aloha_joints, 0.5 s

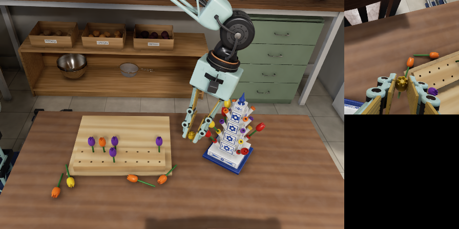R joints 17 64 57 -12 72 -75, 928 -352 214, -25 -13 -96, -86 48 16, 23. Torso joints 268. Base. Camera 792 -1002 870, 8 74 -66, 100 -6 5
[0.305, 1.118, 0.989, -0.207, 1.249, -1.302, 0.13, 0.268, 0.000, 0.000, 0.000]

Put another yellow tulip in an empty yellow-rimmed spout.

[0.319, 1.155, 0.827, -0.101, 1.040, -2.002, 0.09, 0.268, 0.000, 0.000, 0.000]
